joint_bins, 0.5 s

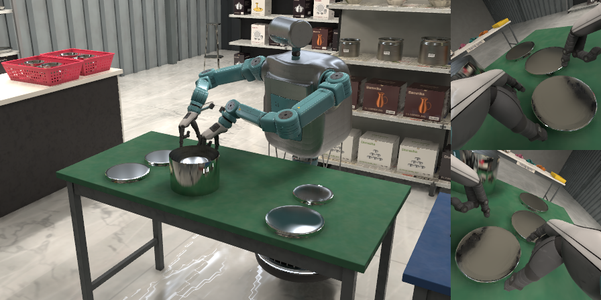R joints 61 66 -63 120 48 -54 63, 510 -244 45, 0 28 -96, 100 0 0, 62, tips 15 -5 125, 15 99 126, 6 44 74. L joints 80 4 -87 93 32 -78 96, 510 -115 45, 0 -28 -96, -100 1 0, 62, tips 15 5 124, 15 -99 126, 6 -44 74. Torso joints 234. Base. Camera 1656 1483 803, -57 -74 -36, -79 62 -1

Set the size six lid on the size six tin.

114 120 123 117 109 140 132 113 128 137 128 128 118 128 128 128 128 116 122 121 112 115 138 129 112 128 119 129 128 137 128 128 128 128 128 128 128 128
